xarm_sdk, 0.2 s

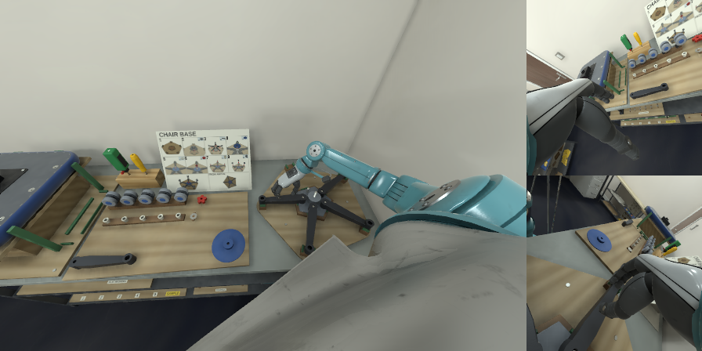R 394 -359 133, 0 -1 -100, 36 93 -1, 43, tips 15 18 124, 21 76 125, 4 76 125. L 366 422 349, 0 0 -100, -100 0 0, 96, tips 15 12 123, 21 -106 124, 4 -106 125. Base. Head -34 48. Camera 95 -44 720, 55 -37 -74, -56 -83 0
right.set_servo_cartesian([393.8, -359.4, 132.9, -179.4, 0.1, 158.6])
right.set_gripper_position(381)
right.move_thumb(14.5, 17.8, 124.1)
right.move_index(21.1, 75.8, 125.4)
right.move_middle(4.2, 75.7, 124.8)
left.set_servo_cartesian([366.3, 421.6, 348.9, 180.0, 0.1, -90.0])
left.set_gripper_position(850)
left.move_thumb(15.2, 12.0, 123.1)
left.move_index(21.2, -105.7, 124.2)
left.move_middle(4.1, -106.2, 125.3)
base.move(0.0, 0.0, 0.0)
head.move(-34.1, 48.0)

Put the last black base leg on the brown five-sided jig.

right.set_servo_cartesian([402.8, -296.0, 126.1, -179.9, 0.1, 174.1])
right.set_gripper_position(384)
right.move_thumb(14.7, 17.7, 124.1)
right.move_index(21.0, 76.1, 125.3)
right.move_middle(4.3, 75.8, 124.8)
left.set_servo_cartesian([366.3, 421.7, 348.8, 180.0, 0.0, -90.0])
head.move(-34.0, 48.0)
